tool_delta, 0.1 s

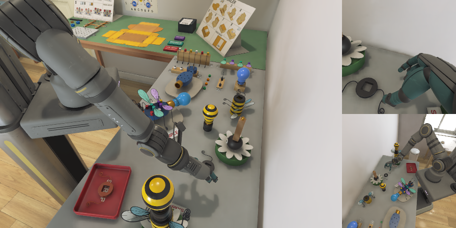R 92 535 296, 29 90 33, 76 0 -65, 40, tips 12 3 105, 12 75 105, 5 37 62. Base. Camera 594, -1 70 72, 100 2 0

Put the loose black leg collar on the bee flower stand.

R527491510500500499501i500499500m500500500 B500500500
